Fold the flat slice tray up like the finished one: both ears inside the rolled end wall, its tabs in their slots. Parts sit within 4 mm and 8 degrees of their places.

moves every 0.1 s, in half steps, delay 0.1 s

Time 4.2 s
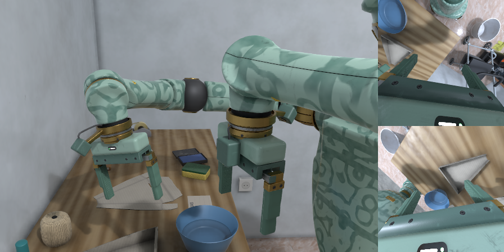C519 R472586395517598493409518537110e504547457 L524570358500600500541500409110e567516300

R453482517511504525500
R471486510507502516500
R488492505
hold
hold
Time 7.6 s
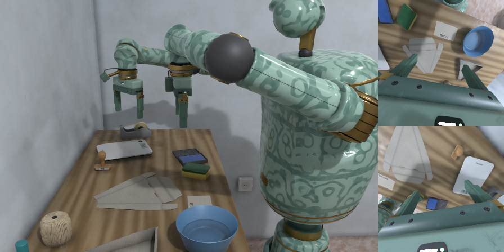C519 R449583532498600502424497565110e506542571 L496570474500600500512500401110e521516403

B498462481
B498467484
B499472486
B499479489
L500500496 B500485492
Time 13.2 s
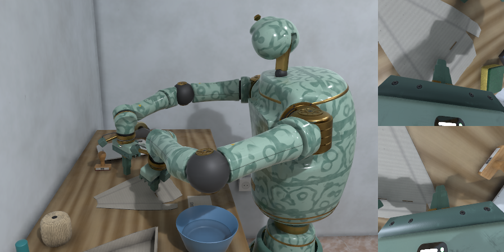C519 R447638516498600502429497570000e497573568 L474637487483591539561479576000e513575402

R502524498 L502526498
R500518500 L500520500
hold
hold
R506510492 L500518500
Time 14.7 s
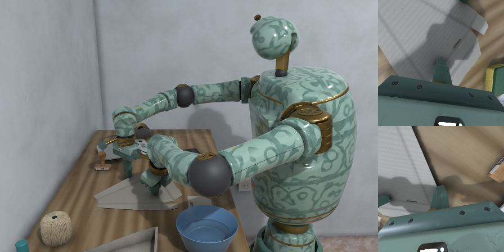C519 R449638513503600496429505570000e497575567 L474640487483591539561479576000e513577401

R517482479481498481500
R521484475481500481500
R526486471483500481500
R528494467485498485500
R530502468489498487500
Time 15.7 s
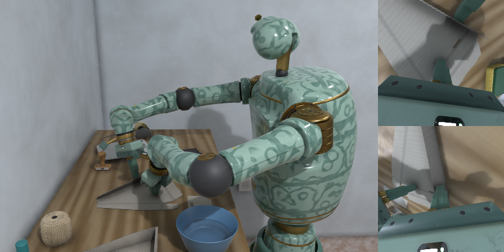C519 R458635504525593475433536565000e497578566 L474640486483590539561479576000e513577401

R504508496
R499496510506500504500
R499488524511500511500
R500488542515500515500e502490540
R503492554515500515500
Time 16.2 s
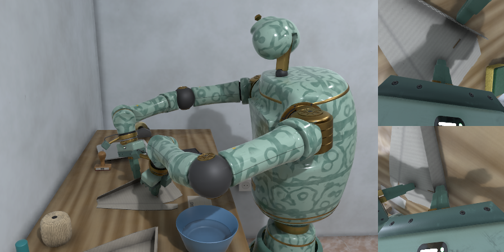C519 R459635506521595478432530567000e498578569 L474640486483590539561479576000e513577401

R511500563517500515500
R521508563517500515500
R537510552
R550508537504500502500
R545502514
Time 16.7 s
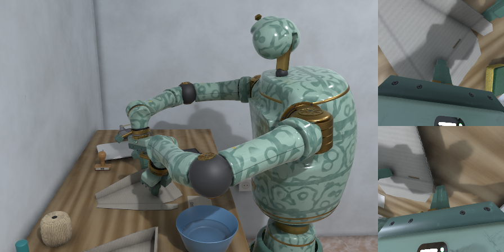C519 R465636521510599490429514569000e500576585 L474640486483590539561479576000e513577401

R536494496
R521490479
R508490468
R500492460
R496494456
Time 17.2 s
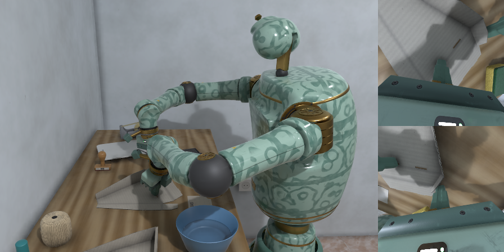C519 R471634516510599490429514569000e501576586 L474640486483590539561479576000e513577401

R490498455
R484504461
R475508475
R473506489
R494494502
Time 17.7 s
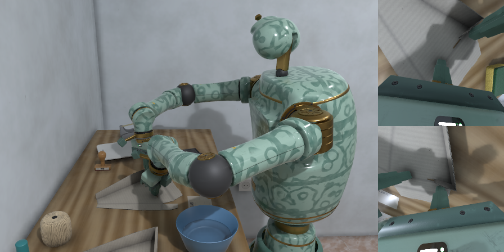C519 R468634508510599490429514569000e499576577 L474640486483590539561479576000e513577401

R522480509
R525464521
R514456529 L500514500
R505466522 L500504500
R501482510500502498500 L500492498498496498500
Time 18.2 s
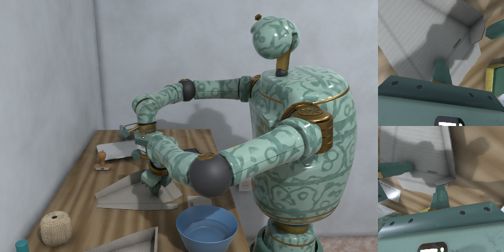C519 R471627513510599490429514569000e499572582 L474639486483590539561479576000e513577401

R498494496496514494500 L503482490492486494500
R497498486493528490500 L503474478487476489500
R497502478491534485500 L504478464485472487500
R496504472491536485500 L501486452485470487500
R494506466491536485500 L497494446483470487500
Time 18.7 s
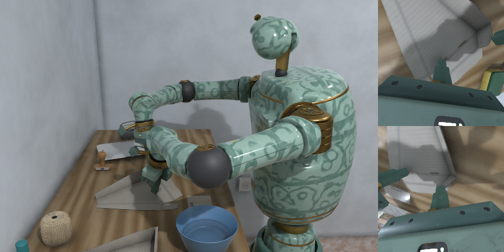C519 R470626509516597481449524582000e499575581 L475635479485595526543483589000e513571401

R494512464491536485500 L495498448483470487500
R494518466489536487500 L495502450483470487500
R494524470489536487500 L493506448483470487500
R495530476491536487500 L491510447483470485500
R497534484491536485500 L491510449483470485500
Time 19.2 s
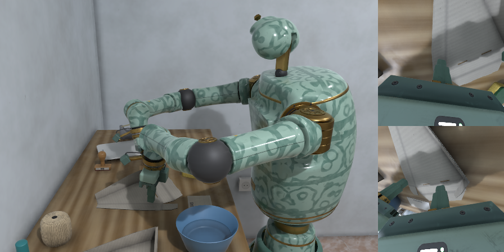C519 R468630501519593468478536591000e500581578 L473636467491599510518492598000e513568400

R501530490491536485500e516550509 L494510460483470487500
R500524498491534487500 L496508470483472489500e489486519
R500514500494522494500 L499504484488482493500
R500504500496508498500
hold
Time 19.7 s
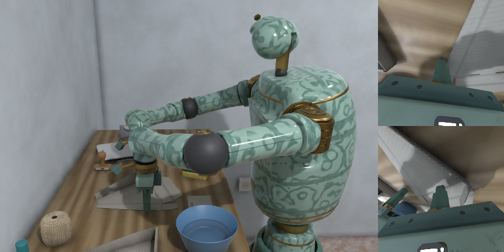C519 R468636499519588457506543590000e503591580 L471638459500600497496503600000e511565403

L500500500500500500500
hold
L500500500
R502506500502500500500 L494508498
R502516502 L486516497500502498500
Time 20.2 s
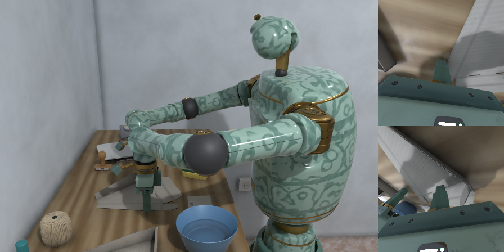C519 R468636499519588457506543590000e503592580 L471638459500600497496503600000e511565404

R502524502 L488520497
R500526502 L496518500
R502518500 L500510500
L502510500
hold
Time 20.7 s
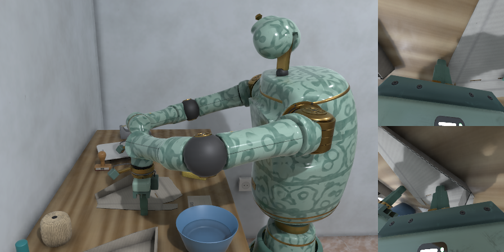C519 R468639499518588457506543590000e504593580 L469641458500600497497503600000e510567405

hold
R502514500 L501506510
L501504520
L501504526
L499502522
L499500512504502500500
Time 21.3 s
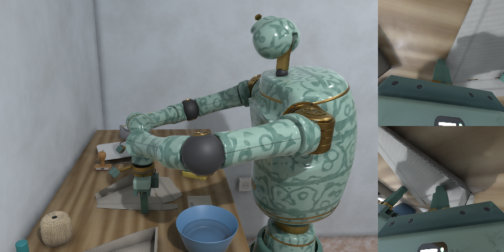C519 R468639499518588457506543590000e503593580 L469641461501600496496504600000e509567407

L499496512508502500500
L499492512512502501500
L499488512514502501500
L499488514518500501500
L499484516522500501500
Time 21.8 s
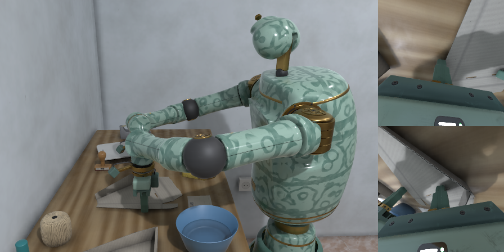C519 R468639499519588457506543590000e503593580 L469640461500600502497498600000e510568405

L499480518526500501500
L499478522526502501500
R502514498 L498482528526502499500
L498484532524502499500
L498492536518500501500
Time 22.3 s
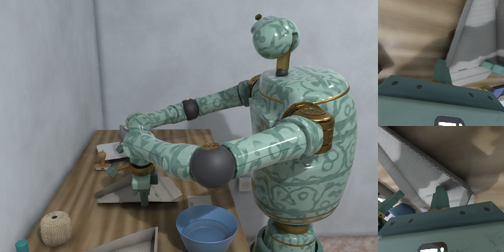C519 R468639500518589457506542590000e504593580 L469635464500598522497478598000e514570399

L500500540514500501500
L500506540514500501500
L500508534516500501500
L498516528514500499500
L499518524512500499500
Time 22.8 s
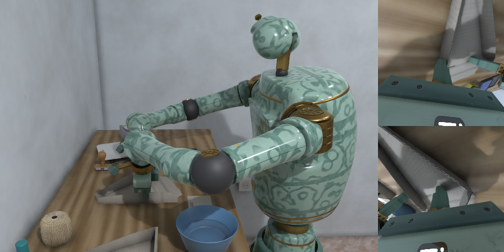C519 R468639500518588457506543590000e504593580 L469635473499594535497465594000e514575400

L499516516
L502508506
L508498492492500500500
L517488479484500499500
L530486470478502499500
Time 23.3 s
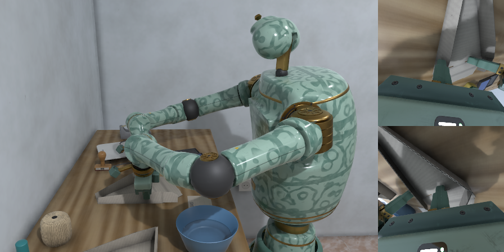C519 R468639500519588457506543590000e504593580 L469636474499594534497466594000e514576400

L542492464476502499500
L554500467476500499500
L562508471478500499500
L565510491484500499500
L560508509
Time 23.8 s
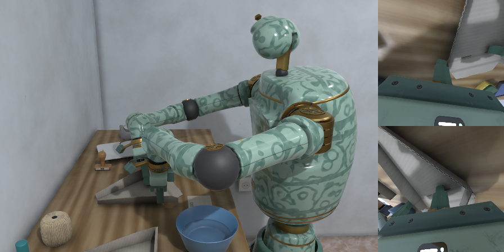C519 R468639500519588457506543590000e504593580 L483635467499599515497485599000e516570396

L543500524
L522494529
L500490530
L483488527
L470490528
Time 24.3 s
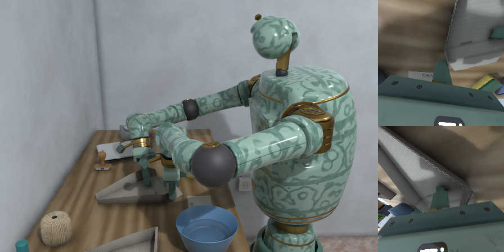C519 R468639500519588457506543590000e503593580 L489635473500599514497486599000e515570398

L464494528
L463500524
L463504516
L466506500
L473506489
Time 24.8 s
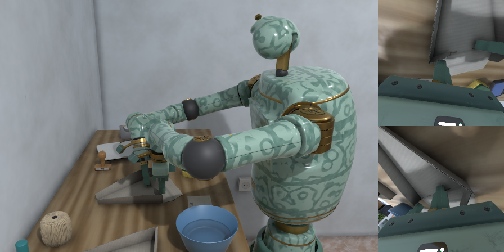C519 R468639500519588457506543590000e503593580 L480634479500599514497486599000e510569406

L496496496
L520480509
L532462504
R502512498 L533456490
R502502498 L521466487
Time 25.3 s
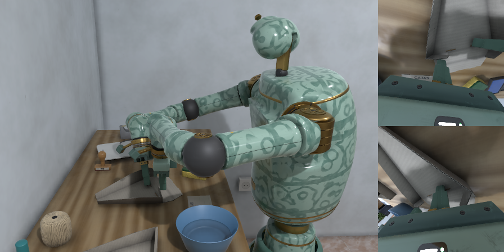C519 R468639500519588457506543590000e503593580 L483629478499599514497486599000e510567406

R504490498502502500500 L504482494500498498500
R510480501508514498500 L488492493504490496500
R516474505514526497500 L477496489508482494500
R526474507516532497500 L465498482508476494500
R532478510516534497500 L455500484508474494500
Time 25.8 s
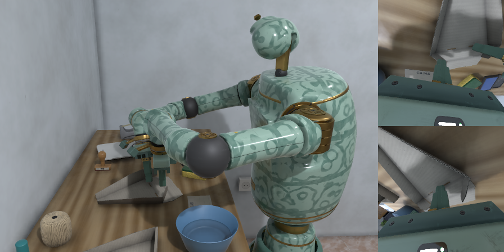C519 R470635500515591461518536592000e503591581 L481625475501598518488483598000e512566402

R536482510516534495500 L452500489508474494500
R540484510518534495510 L452500493510474495500
R542486510518534495506 L452502497510474495500
R542490510518532497510 L452504501508474494500
R542496508516532495500 L454506508508474494500
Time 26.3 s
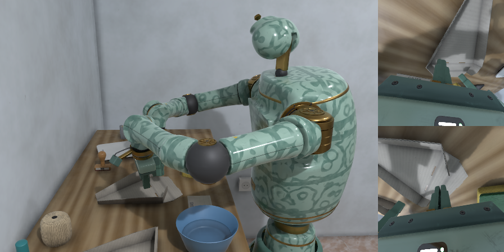C519 R480631503507596473547521586002e503589585 L468626473501597526464476590000e512569402

R542500508516534495509 L453508512508474494500
R544502506518534495500 L455510516510474495500
R544504506518532497506 L455512518510474497500
R544508504518532497500 L461516520508474496500
R542512504516534495507 L463520524508476494500
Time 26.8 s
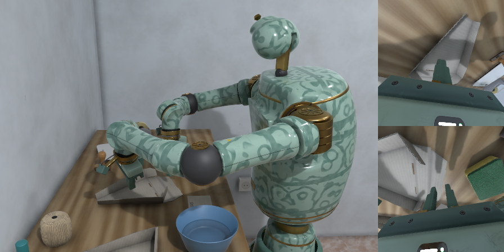C519 R491631505504599486571507570022e503588584 L456629476499594534443472577000e509573408

R540516504516534495500 L469524526508476494500
R538518502518534495506 L473530527508474494500
R528518498518532497500 L483528519510474497500
R520516497516530497500 L489522513510476497500
R510510499510520497500 L496512506506484498500
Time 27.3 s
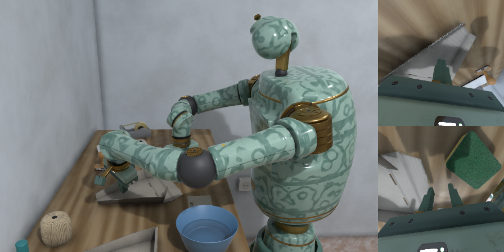C519 R499636505505600500589495546035e502589578 L449635482496591541426470560000e507580415

hold
hold
R502498500
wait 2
R500508500500498500500 L504506500498498500500
R500516500 L506514498
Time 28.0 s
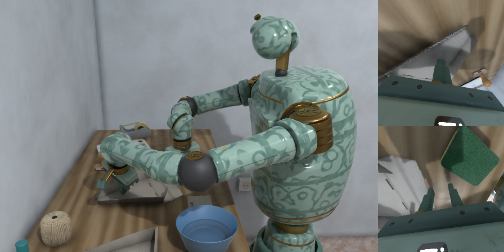C519 R500637505506600503591493540035e501589576 L449636483494590542423469556000e508582415

R500522500500498500500 L504524498500498500500
R502520502 L502524498
R502512502 L502518500
R502508502500500500500
hold
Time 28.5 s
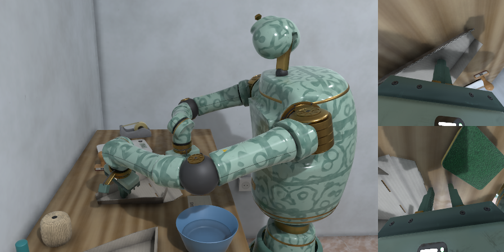C519 R500640505506600503591494541035e502591576 L449640482493590542422469555000e508584415

hold
R492504498
R484502493
R480502491
R484502493
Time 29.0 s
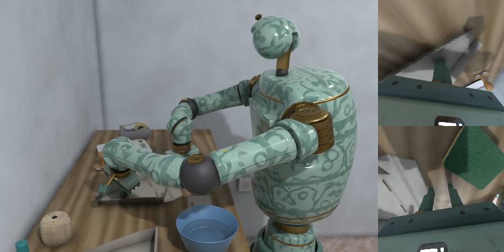C519 R499640505506600503591493541034e502591576 L449640482493590542422469555000e508584414

R488500495500500502500
R490496495498502506500
R490494495495502510500e498492508
R490492495493500514500e497486512
R488488495493500518500e497484512
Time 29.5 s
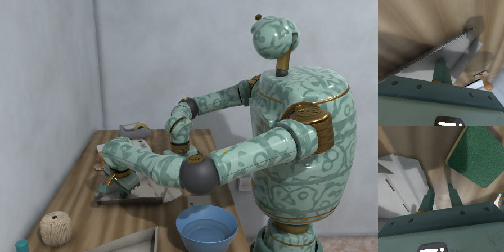C519 R498640504504600502591495541034e502590575 L449640482493591542422468554000e508584414

R484486493491500520500e497484512
R482486493491500520500e497484512
R478484491491500520500e497482510
R473482489491500522500e498482508
R469482488491500520500e496480506
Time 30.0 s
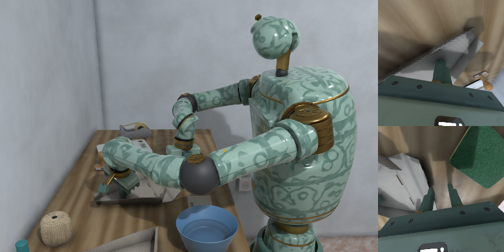C519 R496636503490599496591511541033e501586578 L449640482492591542422468554000e508584414

R469482486491500518500e494474504
R473478489493500516500e494468502
R482456493495500514500e494462502
R494444498495500510500e496464504
R500482500495500510500e500490508
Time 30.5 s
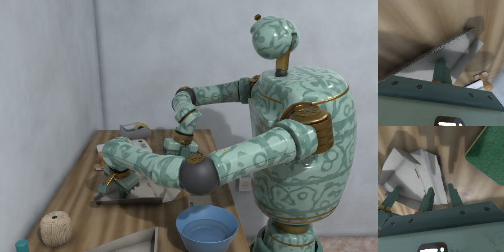C519 R490629500475596489588527540035e499579579 L449640482493591542422468554000e508583414

R500532500495500512500e504510508
R498562500495500512500e504520506
R494560498495500510500e506526504
R484538495e504522498
R476512491e500508494
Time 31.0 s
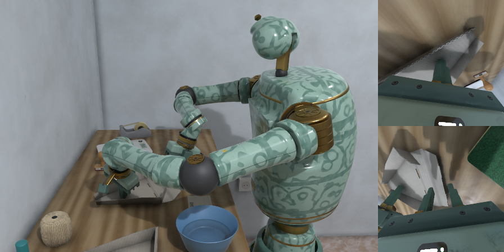C519 R489635500466593485585537538035e500580581 L449640482492591542422468554000e508584414

R475494489
R479488489
R478492491
R476502491
R476508491
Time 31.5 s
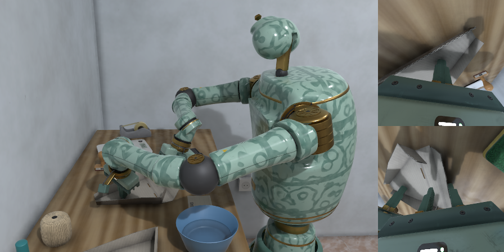C519 R484636498466593485585537538035e500581579 L449640482492591542422468554000e508584414

R478510491
R482504493494500500500
R484496495488500495500
R484488497486500491500
R480484495487500487500
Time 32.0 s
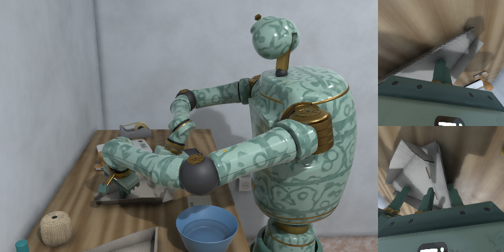C519 R479637496468593482585537537036e500583579 L449640482492591542422468554000e508584414

R476484493487500483500
R472488491487500481500
R472492491489498483500
R476494491491498483475
R492496498495498488500
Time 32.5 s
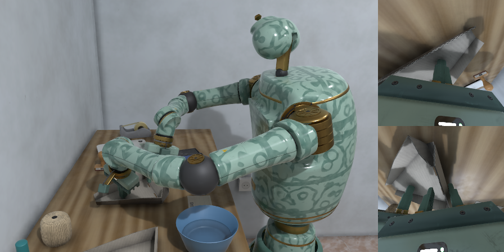C519 R474633494484594471590526535035e501585580 L449640482492591542422468554000e508584414

R510500503498498494466
R516502507502500498500
R512500505502502498500
R506500504
R504500504500502498500
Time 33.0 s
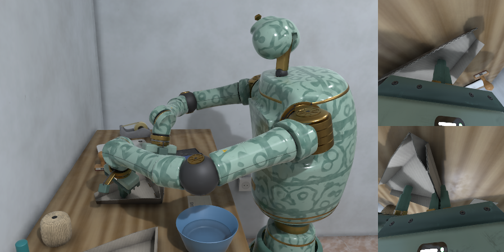C519 R476633494490595470591521537002e501585580 L449640482493590542422468555000e508584414

R504500504
hold
L502510500496502500500
L502498498490508501500
L500480498484514503510
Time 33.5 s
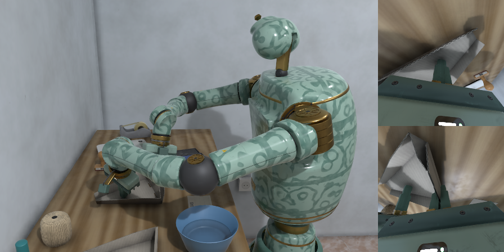C519 R476633494490595470590522537002e501585581 L449640482493591542423469555000e508583415

R504500504500504496500 L496466498480518505500
R506500502500500496500 L494460500480518505540
R508500502502498494500 L494462498480518505539
R508500502504498492500 L490466493480518505540
R508500502505498490500 L484472493478518505539
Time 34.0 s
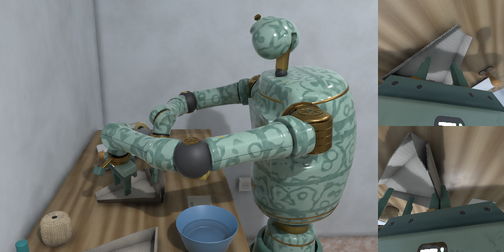C519 R477633495493595471591518537001e501585580 L448631482495597526434477572063e504572421

R510500503503498488500 L480478491478518505532
R512500505503498488500 L478488491480518505500
R512502505505498490500 L476496491480518507500
R510502503505498490500 L476506491480518507500
R510502503505498490500 L478512491480518505500
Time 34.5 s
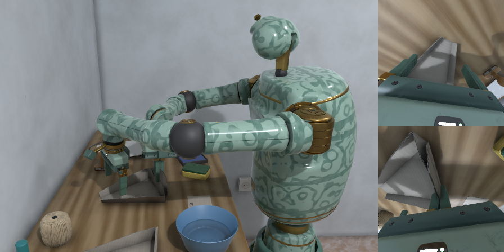C519 R478633496501597474592510539001e500583579 L443628480493599510446488584110e502567430

R508502504505498490500 L482518491480518505500
R508502504502498492500 L488520495482518507500
L494532498488512505500
L498542500496504502490
R502502500500500498500 L500542500
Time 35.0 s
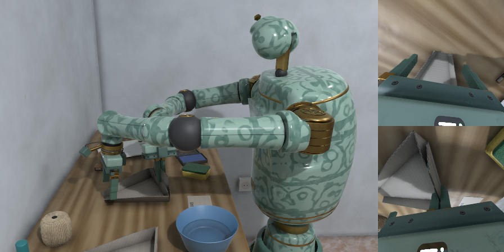C519 R480633496507597477591503541001e500583578 L438633478489599495460500592110e501567438

L502532500
L502518500
hold
hold
L502500500500500500460
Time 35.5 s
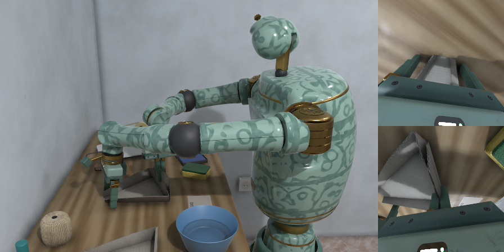C519 R480633496508597477591502541001e500582578 L438640478489599495460500592100e501571439

L502500500500500500460
L502500500500500500460
L502500500500500500476
hold
hold
